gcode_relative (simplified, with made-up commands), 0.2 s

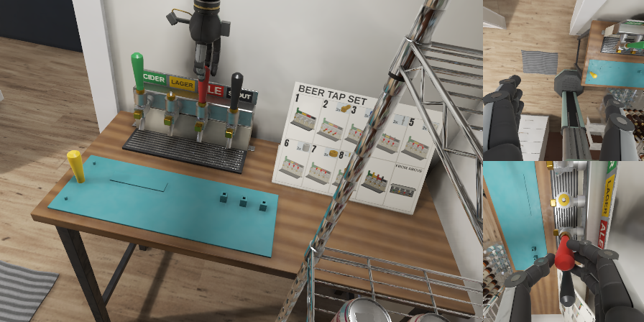R 644 -366 285, -1 0 -100, 100 3 -1, 27, tips 0 -21 145, 23 14 146, 0 23 148, -23 16 146. L 537 145 543, 0 0 -100, 0 -100 0, 126, tips 0 76 145, 23 -74 147, 0 -74 147, -23 -74 147. Base. Camera -111 -552 671, 75 5 -66, 17 -98 12

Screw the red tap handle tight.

T1 G91 G1 X0.1 Y1.1 Z-1.0 A-0.1 B0.0 C-22.6 S12.0
T1 M100 (thumb) 0.0 1.1 -0.2
T1 M100 (middle) 0.0 -1.6 -0.4
